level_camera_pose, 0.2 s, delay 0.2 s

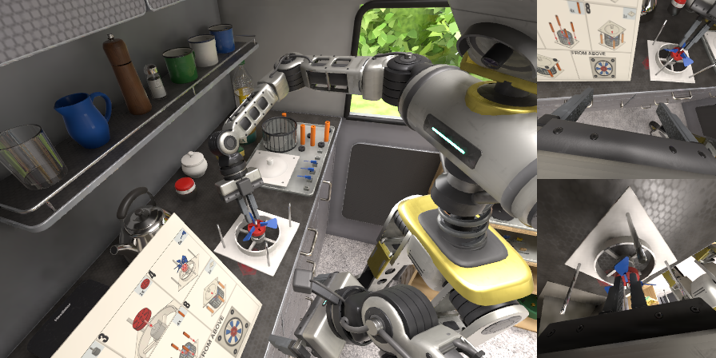R -88 559 486, 24 90 -37, 83 0 55, 13. L 11 488 206, -52 77 38, 59 0 81, 110. Base. Camera 1491, -5 66 75, 100 8 0
R478640371524590463583500555013 L503622302448577538559500581110 B500500500

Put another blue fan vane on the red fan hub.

R478638371524590463584500555018
